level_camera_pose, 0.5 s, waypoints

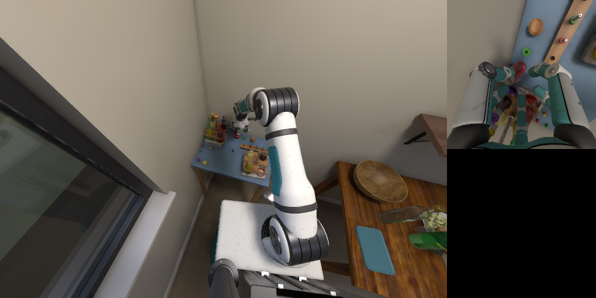R 120 795 699, 9 96 26, -79 23 -57, 49, tips 0 -33 146, 31 -10 147, 19 27 147, -19 26 147, -31 -10 147. Base. Camera 945, 0 83 55, 100 0 0
R530699425509596526421523443049t500500500i500500500m500500500r500500500l500500500 B500500500

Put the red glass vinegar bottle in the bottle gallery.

R526703435511594533421528446050i499500500m500501500r500501500
